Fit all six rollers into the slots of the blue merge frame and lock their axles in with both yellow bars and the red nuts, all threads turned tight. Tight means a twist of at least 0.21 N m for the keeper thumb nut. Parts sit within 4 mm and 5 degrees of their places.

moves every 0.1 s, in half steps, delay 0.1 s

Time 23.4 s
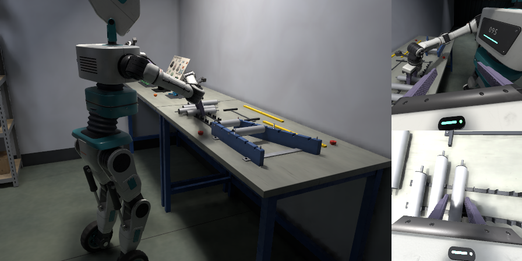C519 R510627710529591531541517410052e499576615 L422556698545541421419482444128e328568740

hold
R500500500500500500500
hold
hold
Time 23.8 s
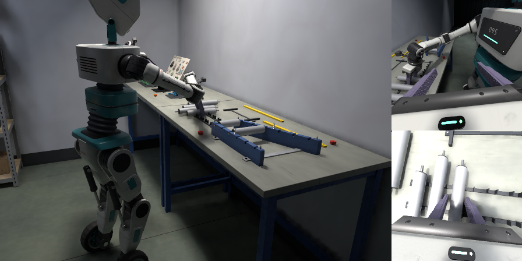C519 R510627710529591531541517411042e499576615 L422556698545541421419482444128e328568740

hold
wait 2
R498480502
R500460498
R510440484
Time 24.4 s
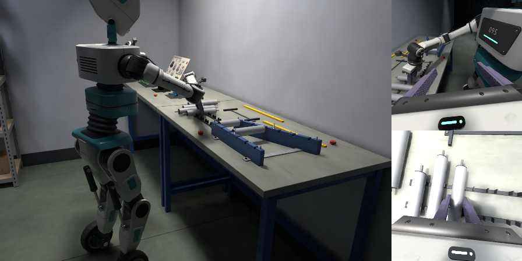C519 R510625710529591531541517411037e499574616 L422556698545541421419482444128e328568740

R520432463
R531438441498500500500
R541448423496500499500
R545454413496500497500
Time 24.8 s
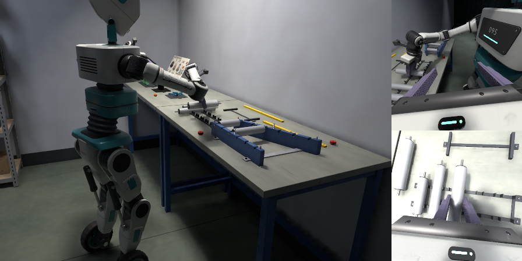C519 R515612701529591530542517411037e505570606 L422556698545540421419482444128e328568740

R545454411496500497500
R545458411496502499500
R545462409496502499500
R546468407496500499500
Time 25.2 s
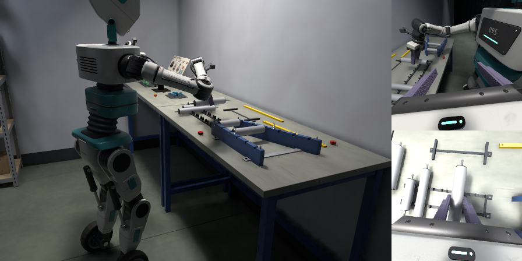C519 R524604684530591529542514410037e509566593 L422556698545540421419482444128e328568740

R546472405496500497500
R548478406496500497500
R548484408496500499500
R548490406496502499500
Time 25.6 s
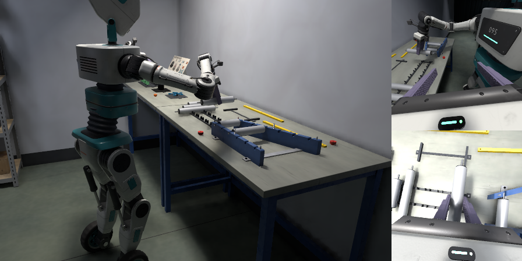C519 R534598663531591527542512410037e510561574 L422556698545540421419482444128e328568740

R547494403495502497500
R547496403
R548498406496500499500
R548498406496500499500
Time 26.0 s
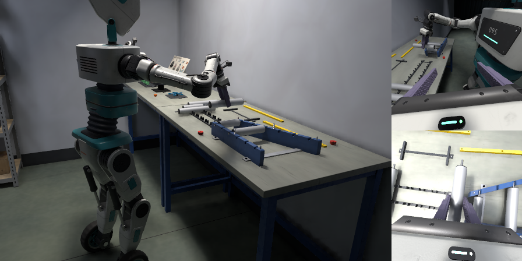C519 R546597640532592524542509410037e504553552 L422556698545540421419482444128e328568740

R546500405495502497500
R546502405
R549502404496500499500
R549504404496500499500
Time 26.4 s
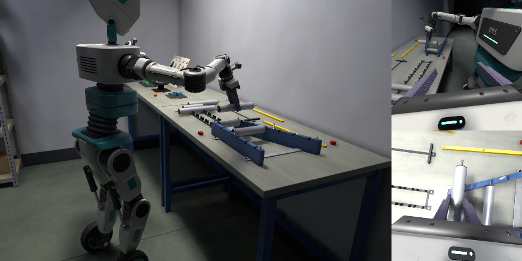C519 R555598622533592521541506409037e499546541 L422556698545540421419482444128e328568740

R546506405496500497500
R546508405496500497500
R546508405496502497500
R546510407496502497500
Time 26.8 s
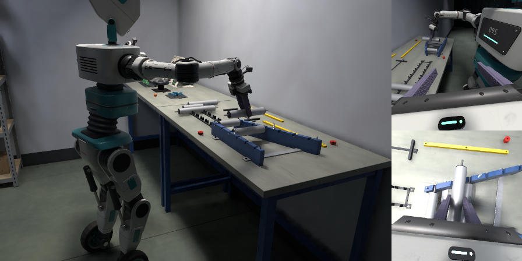C519 R567600598534592519542503409037e491536532 L422556698545540421419482444128e328568740

R545510411495500497500
R536514426
R525520446
R512526470498502500500
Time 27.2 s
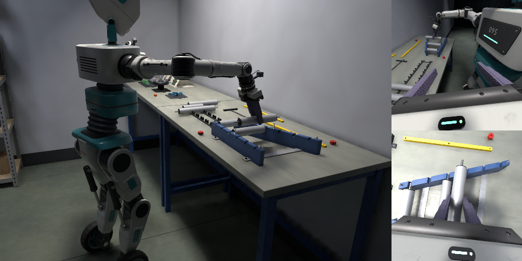C519 R575603582535592517542501409037e489534530 L422556698545541421419482444128e328568740

R502530490
R500520500
hold
hold
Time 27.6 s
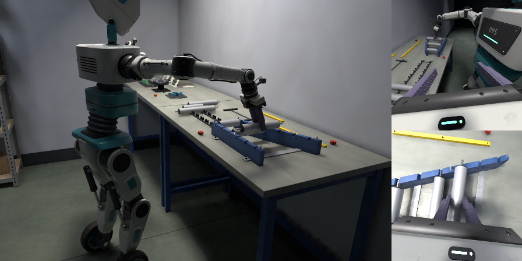C519 R577609578535592516541500409037e489534530 L422556698545541421419482444128e328568740

hold
hold
R498510500
R498524500500498498500
R498532500
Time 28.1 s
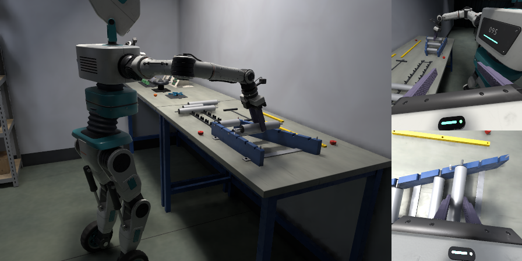C519 R577611578535592516541500409037e489534530 L422556698545541421419482444128e328568740

R498530500
R500526500
R500522500
R498512500
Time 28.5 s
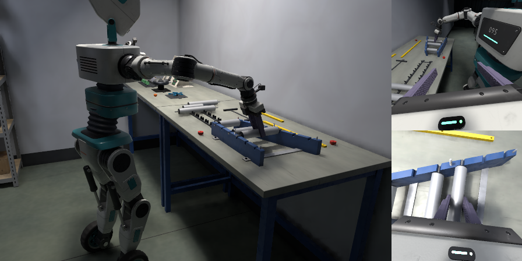C519 R577617578536592516542500409037e490535531 L422556698545541421419482444128e328568740

hold
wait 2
R500498500
hold
R500500500500500500515
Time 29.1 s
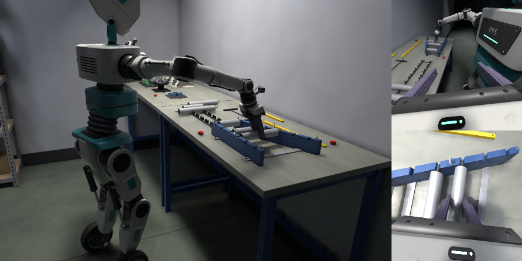C519 R577619578536592516542500409037e490535531 L422556698545541421419482444128e328568740

hold
hold
hold
R498500500
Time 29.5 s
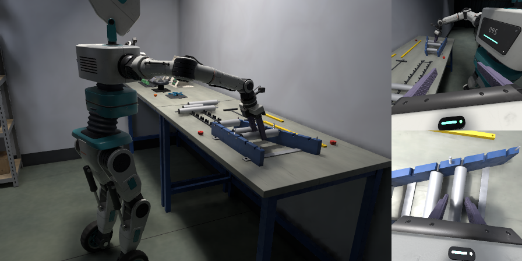C519 R577618578536592516542500409052e490536531 L422556698545541421419482444128e328568740

hold
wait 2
R500480500
R499460504
R490448520e493500493
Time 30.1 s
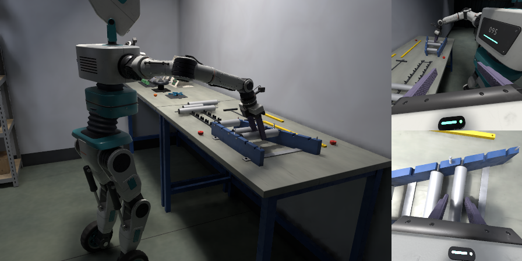C519 R577615578536592516542500409052e490534531 L422556698545541421419482444128e328568740

R480450539502500500500e493498494
R468460565e504502503
R458474585502500500500
R453478597
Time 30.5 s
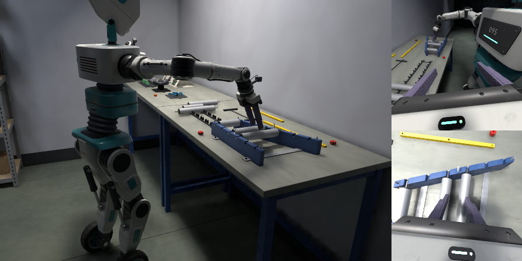C519 R573607586536592517542501409052e489535530 L422556698545541421419482444128e328568740

R451478596502500500500
R453480597
R453482597502500500500
R453486599504500499500
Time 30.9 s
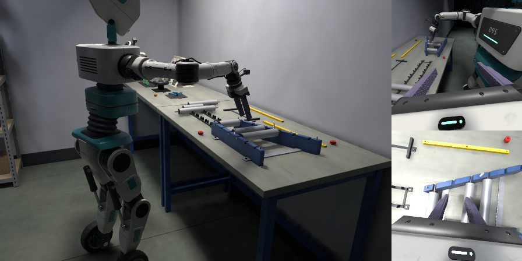C519 R561601610536591518542502409052e496542537 L422556698545541421419482444128e328568740

R451488598
R451490598502500500500
R453492599502500500500
R453496599e535538579
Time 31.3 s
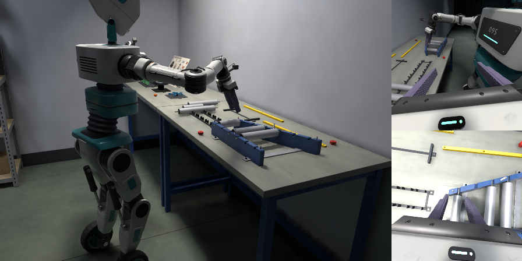C519 R550599632537591520541503409052e504553550 L422556698545541421419482444128e328568740

R451498598502500500500
R451498598502500498500
R451502598502500498500
R451502598504500501500
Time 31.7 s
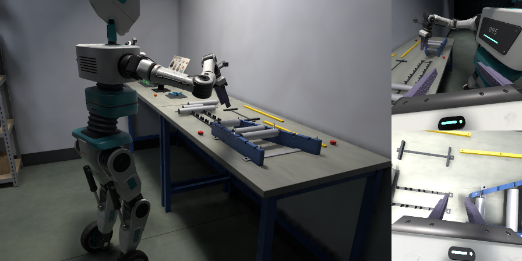C519 R539598654537590521541504409052e509560570 L422556698545541421419482444128e328568740

R451504598
R451506598502500498500
R453508599502500498500
R451510598
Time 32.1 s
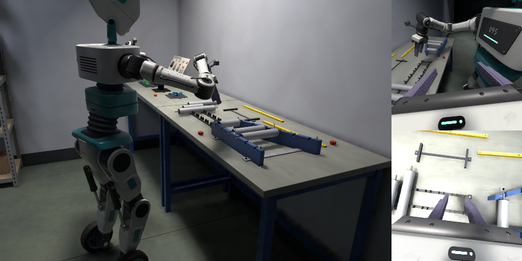C519 R529599675537590522541505409052e510564592 L422556698545541421419482444128e328568740

R451512598504500499500
R451516596
R453518597
R453518597
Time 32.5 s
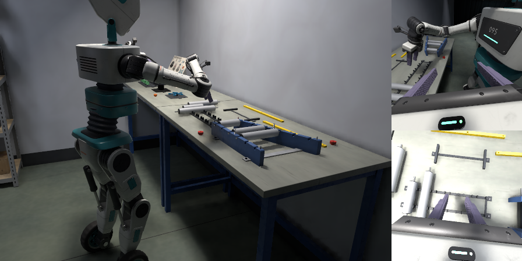C519 R518602697538590523541507409052e504566613 L422556698545541421419482444128e328568740

R451520596504500499500
R454522593
R458520585504498499500
R468514565
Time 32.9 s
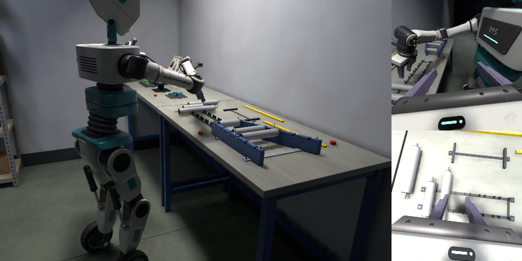C519 R508607717538589524541507409052e494565631 L422556698545541421419482444128e328568740

R479510543
R492506521
R499502506502500500500
hold
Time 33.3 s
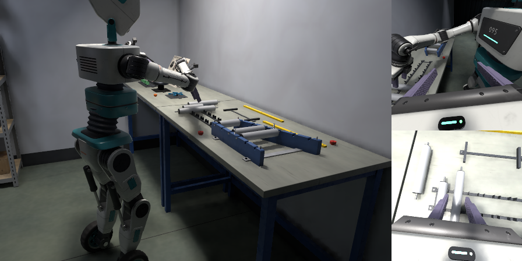C519 R504609725538589525541508409052e491564636 L422556698545541421419482444128e328568740

hold
hold
R500516500
R500534500
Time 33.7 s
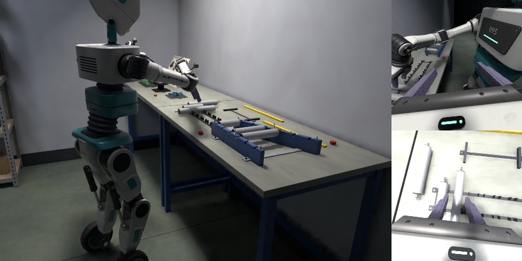C519 R504609725538589526541509409052e491565635 L422556698545541421419482444128e328568740

R500548500
R500552500
R500550500
R500544500
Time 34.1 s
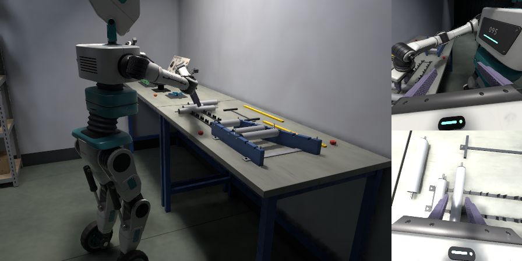C519 R504618725538589526541509409052e490569634 L422556698545541421419482444128e328568740

R500538502
R500532502
R500518500
hold
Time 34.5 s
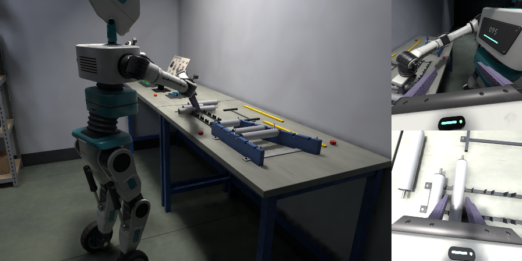C519 R504627725538589526541508409052e489572634 L422556698545541421419482444128e328568740

hold
R500498500502500500475
hold
R500500500500500500500
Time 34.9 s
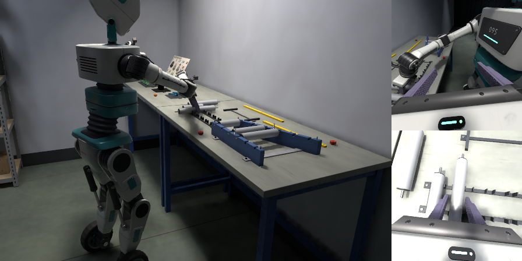C519 R504627725538589526541509409052e489573633 L422556698545541421419482444128e328568740

hold
R500500500
hold
hold
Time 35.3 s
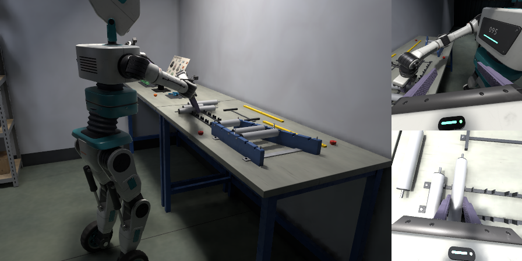C519 R504627725538589526541509409037e489573633 L422556698545541421419482444128e328568740

hold
R500480500
R502458498
R512438482
R521432457498500500500
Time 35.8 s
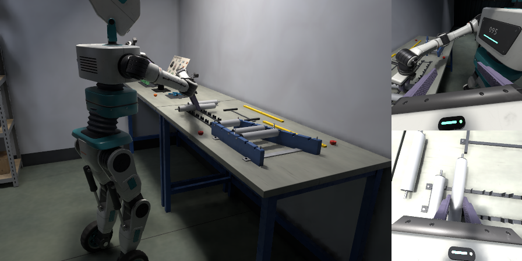C519 R504620724538589526541509409037e491570632 L422556698545540421419482444128e328568740

R537438432496500497500
R544448415
R550454408496500499500
R550454408494502499500
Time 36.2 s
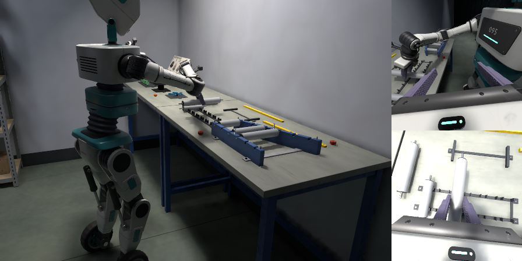C519 R512610709539589525542508409037e499568623 L422556698545540421419482444128e328568740

R550454408
R550456406496500497500
R550460404495500497500
R550464404
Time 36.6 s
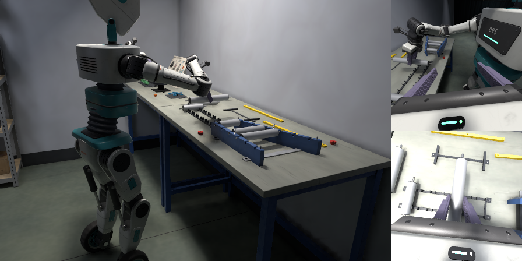C519 R523601689540589523542504409037e507564606 L422556698545540421419482444128e328568740

R552468405496502497500
R553472403495502497500
R551476400494500499500
R551480400494500499500
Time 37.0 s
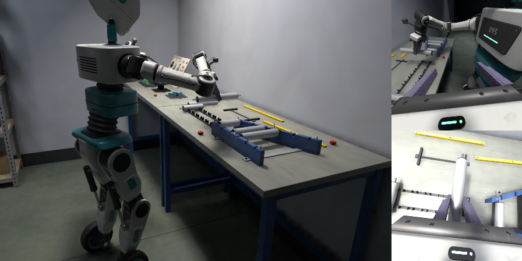C519 R536594666541589519542500409037e511559582 L422556698545540421419482444128e328568740

R553486403
R551490402496500497500
R551492400495502497500
R551494402495502497500
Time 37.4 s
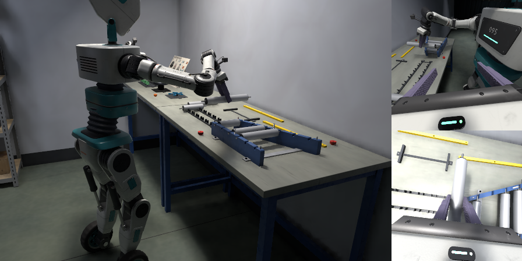C519 R546592647542589517542498409037e509556566 L422556698545540421419482444128e328568740

R551498402
R551498400496500497500
R551500400495502497500
R551502402495502497500
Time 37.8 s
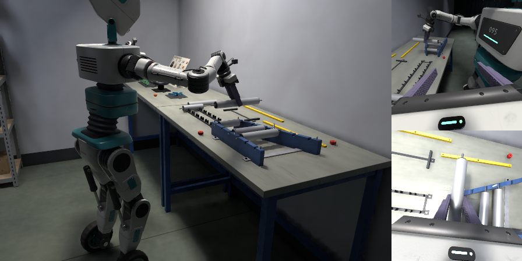C519 R559592622544589514541494409037e501547545 L422556698545540421419482444128e328568740

R551506402
R551508402496500497500
R551510402495500497500
R551512402
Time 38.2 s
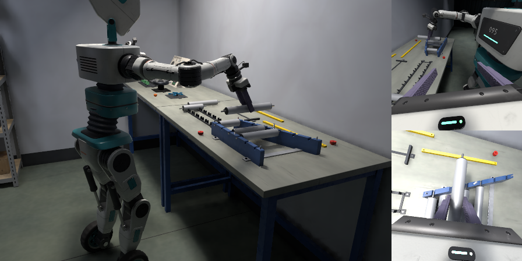C519 R569595604545589512542491410037e495541536 L422556698545541421419482444128e328568740

R551514402496502499500
R550516404495502497500
R550520404495502497500
R549522404495500497500
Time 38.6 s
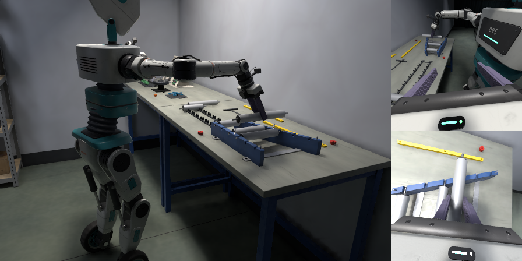C519 R582599580546588509541488410037e490535531 L422556698545541421419482444128e328568740

R549522404
R548524406496502497500
R547526410495502497500
R544524417
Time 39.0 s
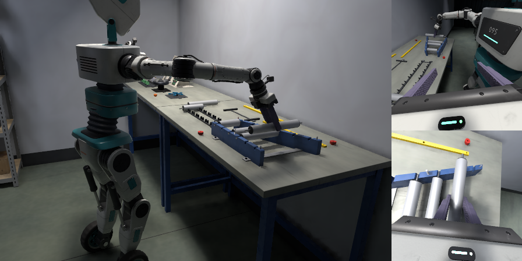C519 R592605561547588507541485410037e490535531 L422556698545541421419482444128e328568740

R533516437
R521508459
R508502481496500497500
R501498494
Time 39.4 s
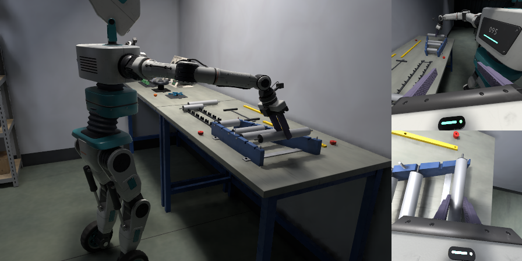C519 R598609549548588505541483410037e492539533 L422556698545541421419482444128e328568740

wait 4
R500496502
hold
R500496502
R498496502502500500500
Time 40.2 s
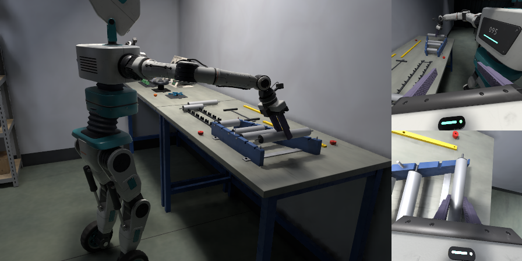C519 R599608549548587505541482410037e493539533 L422556698545541421419482444128e328568740

hold
hold
R498510498498502500500
R496522497
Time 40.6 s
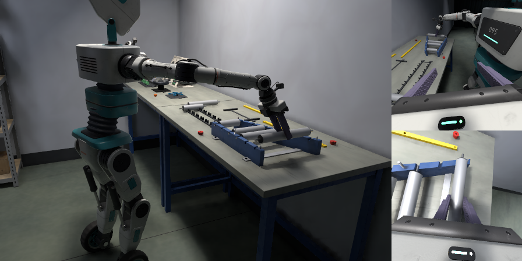C519 R598608549548588505541483410037e493539533 L422556698545541421419482444128e328568740

R496530501
R498528500
R498526500
R500520500
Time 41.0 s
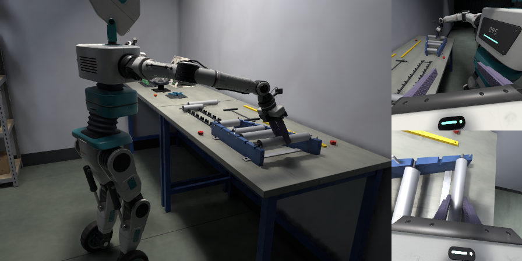C519 R598616549548588504540483410037e493540534 L422556698545541421419482444128e328568740

R498510500
R500502502
hold
hold
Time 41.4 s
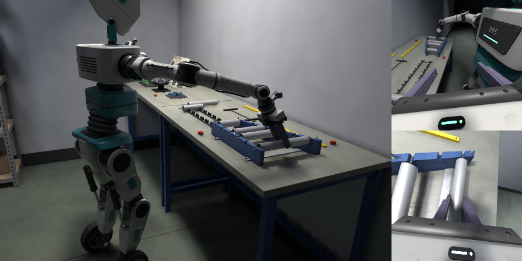C519 R598618549548588504540482410037e494541534 L422556698545541421419482444128e328568740

R500498502500502500515
hold
hold
hold
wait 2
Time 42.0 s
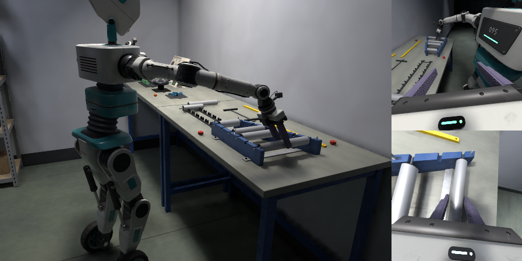C519 R598618549548588504540482410052e494541534 L422556698545541421419482444128e328568740

hold
hold
hold
hold
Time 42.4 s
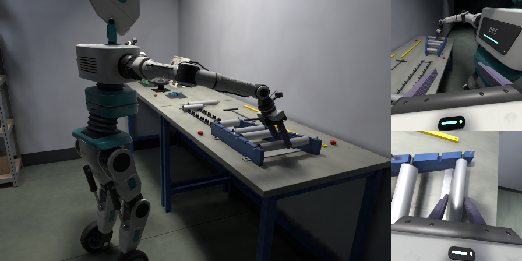C519 R598618549548588504540482410052e494541534 L422556698545541421419482444128e328568740

hold
R500502498
hold
R500502500
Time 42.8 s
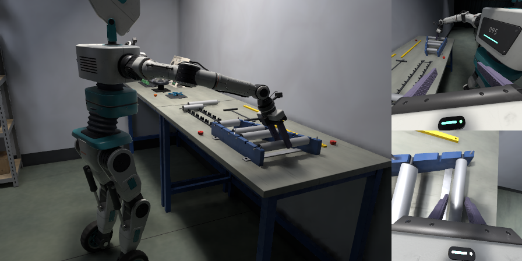C519 R598618549548588504540482410052e494541534 L422556698545541421419482444128e328568740

hold
hold
R500482500 L513508507502494502460
R498462502 L526518514503488507460
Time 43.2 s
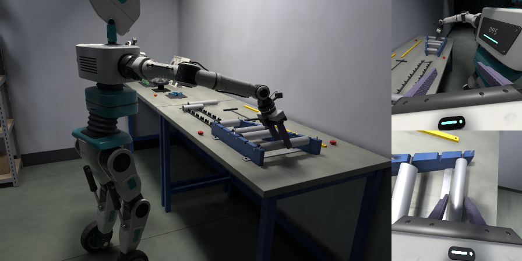C519 R598617549548588504540482410052e493541534 L423557699546541422420482443128e328568740

R484446509 L543532521503482513460
R469440522502502502500 L557542528503476515460
R448446536504506503500e467466471 L564546534505472517460
R430456551504510503500 L566548534507470518500
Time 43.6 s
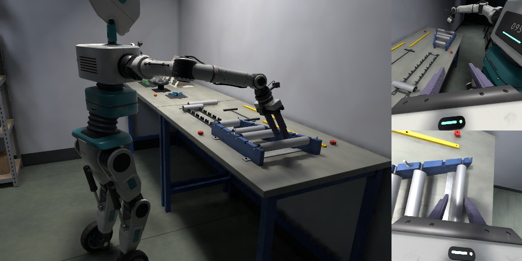C519 R593606552547588504539483409052e490536531 L433564703552547429430476432065e331568741

R422462553504510503500 L568548535507468518500
R419462555505508505500 L568548537507468518500
R419462557505508505500 L568548537507470518500
R421462557503510505500 L568548537507470518500
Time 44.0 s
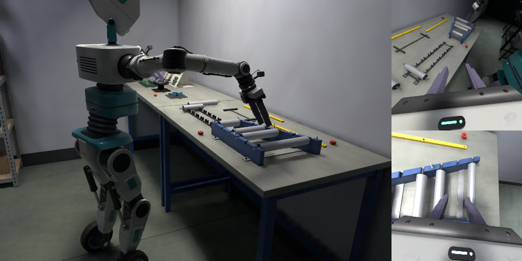C519 R574596565546589503531486406052e480525524 L449576712560559446454470416054e341568743

R421462557503510505500 L566548536507468518500
R421462555505508505500e480488490 L566550538507468518500
R421462555505508505500e484494490 L566550538507468518500
R421462555505508505500e491496496 L564548536507468518500
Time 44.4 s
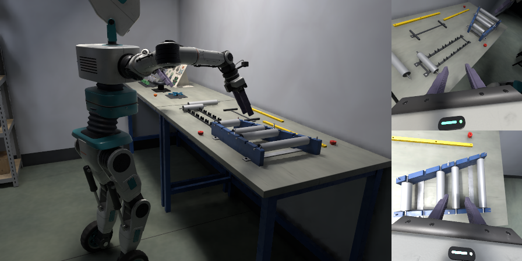C519 R557588577545590502525490404052e475522522 L464587720561570462478469407054e353567743

R424464554503508505500 L564548536507468518500
R430468551503508505500 L564548536506470520500
R449476538504506503500 L564548536506470520500
R466486526504504503500 L562548537507468518500
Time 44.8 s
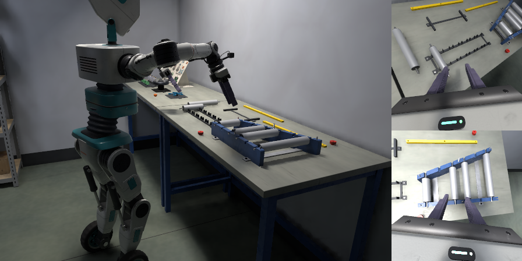C519 R542580587543590501519492402052e475521522 L478598728556580479504471404054e368566742

R483494513 L562548535509468518500
R495498505 L562548535509470518500
L558546535507470516500
L553542531505472515500
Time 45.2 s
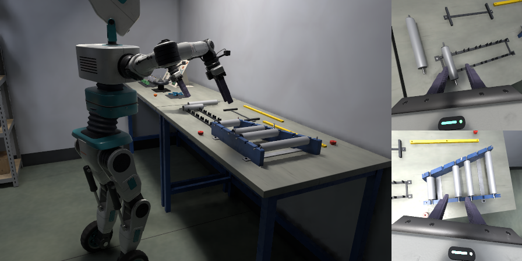C519 R540580589542591502519493402052e475522522 L491608736548588494529478407054e385563736

L540530523504480511500
L526520514505486507500
L512510509
hold
